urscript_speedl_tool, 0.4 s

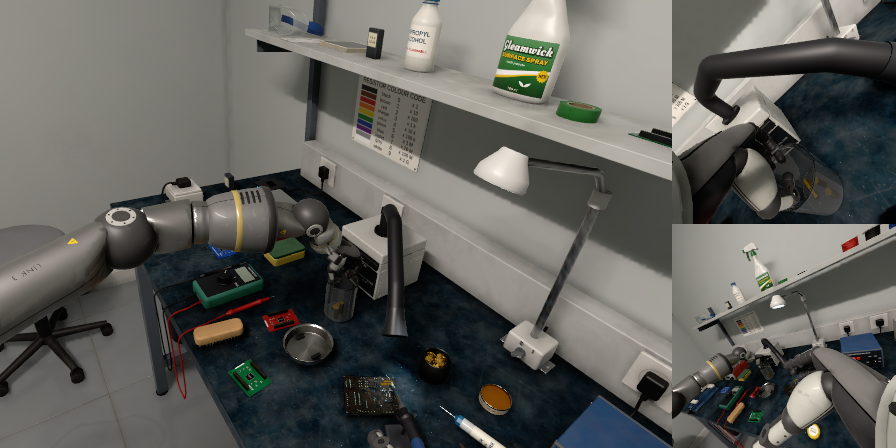R 25 291 149, -57 44 69, 78 2 63, 81, tips 13 -10 103, 18 89 104, 3 90 105, -11 90 102, -24 88 86. L 74 555 716, 0 100 0, -79 0 -61, 6, tips 15 -26 90, 15 -53 92, 6 -37 62, -8 -34 54, -18 -34 47. Camera 646, 5 50 86, 99 -10 0

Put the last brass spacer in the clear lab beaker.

speedl(in_tool([0.000, 0.000, 0.000, 0.00, 0.00, 0.00]), a=5) # right
rq_move(0) # right
set_thumb([0.000, 0.000, 0.000]) # right
set_index([0.000, 0.000, 0.000]) # right
set_middle([0.000, 0.000, 0.000]) # right
set_ring([0.000, 0.000, 0.000]) # right
set_little([0.000, 0.000, 0.000]) # right
speedl(in_tool([0.001, 0.007, -0.121, 0.30, -0.01, 0.00]), a=5) # left
rq_move(203) # left
set_thumb([-0.003, 0.019, 0.003]) # left
set_index([-0.002, -0.021, 0.000]) # left
set_middle([0.000, 0.000, 0.000]) # left
set_ring([0.000, -0.001, 0.003]) # left
set_little([0.000, 0.003, 0.007]) # left
